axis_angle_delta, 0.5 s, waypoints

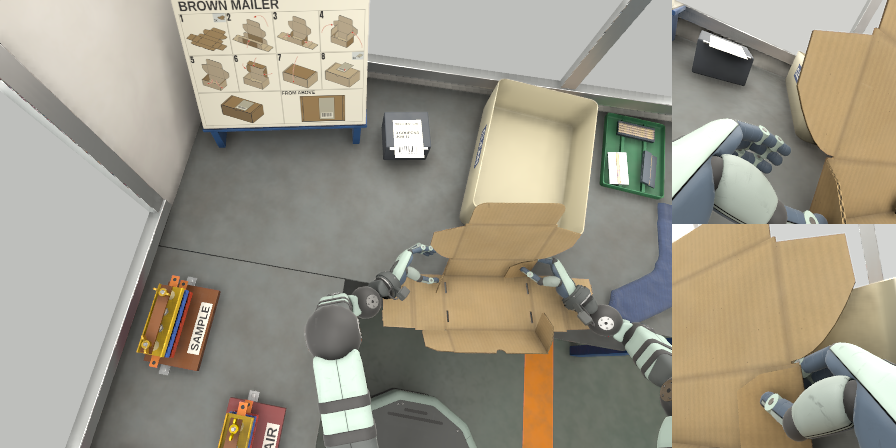R 601 -105 863, 3 95 -32, 97 5 24, 0, tips 20 38 101, 17 52 105, 3 46 103, -10 48 102. L 570 115 873, 16 -94 -30, -98 -20 8, 59, tips 12 -2 104, 18 -74 105, 4 -74 105, -10 -75 102. Base. Camera 304 302 1827, 32 6 -94, 17 -98 0

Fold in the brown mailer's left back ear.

right position: 0.1 0.1 -0.5; rotation: -0.50 -0.47 -0.73 1.1; thumb: -1.3 2.1 -1.2; index: -0.1 -2.0 -0.9; middle: 0.1 -0.3 -0.1; ring: 0.0 0.0 0.0
left position: -0.3 -3.3 -0.2; rotation: -0.45 0.83 0.32 4.8; gripper: 6.5; thumb: 0.1 0.5 0.0; index: 0.0 -0.1 0.0; middle: 0.0 -0.1 0.0; ring: 0.0 -0.1 0.0
base: 0.0 0.0 0.0
